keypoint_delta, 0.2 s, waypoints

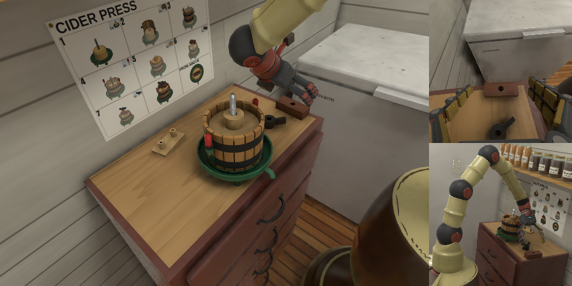R 200 406 638, 53 71 47, 67 -1 -74, 122. Camera 493, -5 69 73, 100 7 0

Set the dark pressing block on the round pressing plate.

R501503501500501499501500500
